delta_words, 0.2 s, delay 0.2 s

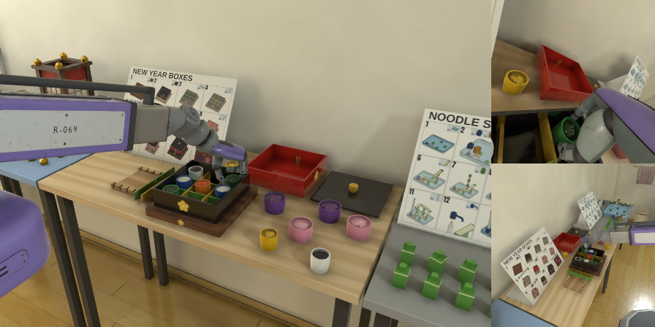R -33 551 999, 10 99 2, 94 -10 33, 20, tips 15 18 122, 15 71 123, 7 35 82, -8 30 74, -17 31 66. Base. Camera 619, 0 45 89, 100 0 0

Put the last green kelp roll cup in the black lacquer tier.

R down 1 cw 2 open 1t500499500i501500500m500500500r500501500l500500500 B500500500
